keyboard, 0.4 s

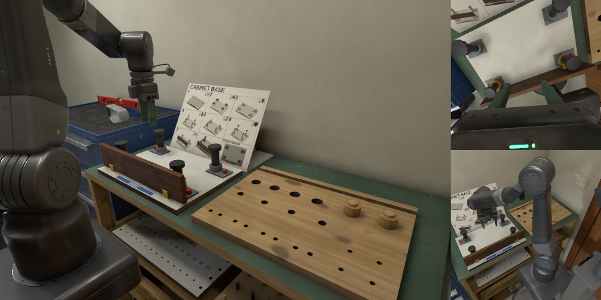R -252 232 847, 0 100 0, 56 0 -83, 66. Base. Camera 443, -1 37 93, 100 4 0

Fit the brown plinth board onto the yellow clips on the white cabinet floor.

> d8 r13 w10 q14
